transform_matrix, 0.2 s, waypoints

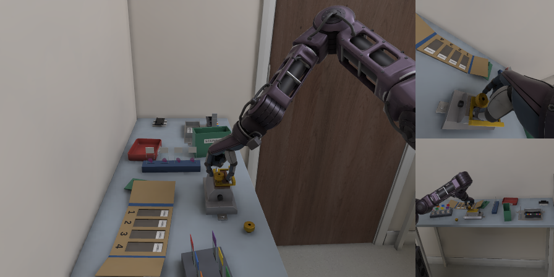R 426 -349 92, 0 1 -100, 92 -40 0, 20, tips 13 16 104, 12 62 105, 6 36 62, -8 34 55, -18 33 50. Base. Camera 510 280 476, -7 -91 -41, -100 7 3
matrix: 0.401 0.916 0.001 0.426 0.916 -0.401 0.012 -0.349 0.012 -0.004 -1.000 0.092; gripper: 0.020; thumb: 0.013 0.016 0.104; index: 0.012 0.062 0.105; middle: 0.006 0.036 0.062; ring: -0.008 0.034 0.055; little: -0.018 0.033 0.050
base: 0.000 0.000 0.000

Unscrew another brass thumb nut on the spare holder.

matrix: 0.836 0.549 0.002 0.427 0.549 -0.836 0.003 -0.350 0.003 -0.001 -1.000 0.093; gripper: 0.013; thumb: 0.013 0.021 0.104; index: 0.012 0.057 0.105; middle: 0.006 0.036 0.061; little: -0.018 0.033 0.049
